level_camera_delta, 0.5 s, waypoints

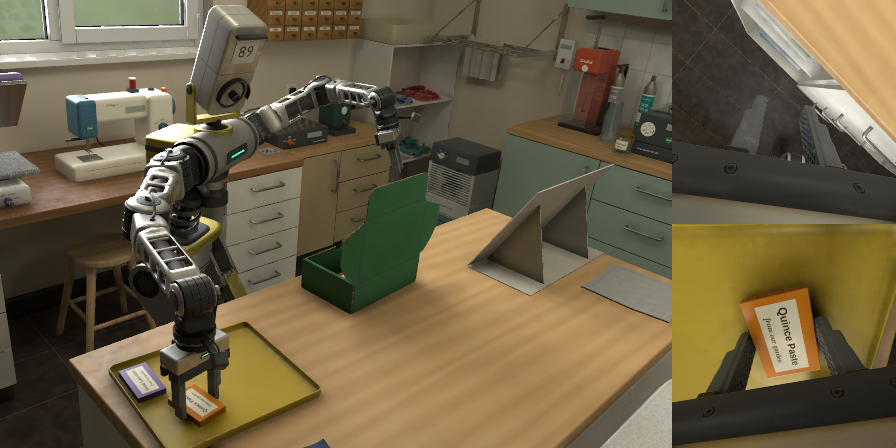R -180 736 874, 3 100 -2, -63 0 -78, 61. L 235 584 1798, 33 94 -9, -27 0 -96, 34. Base. Camera 756, 3 40 92, 100 -8 0

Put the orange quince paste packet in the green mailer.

R501465504499498500485 L500500500 B500500500
